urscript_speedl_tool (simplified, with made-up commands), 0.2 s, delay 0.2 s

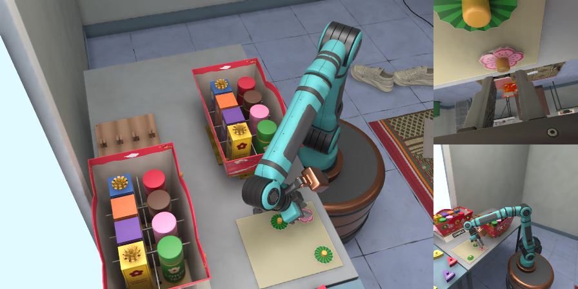R 275 1155 698, 67 72 19, -27 -1 96, 24. Base. Camera 1188, 0 77 64, 100 -1 0

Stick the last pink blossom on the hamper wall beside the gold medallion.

speedl(in_tool([0.000, 0.000, 0.000, 0.00, 0.00, 0.00]), a=5)
rq_move(199)
set_base([0.000, 0.000, 0.00])
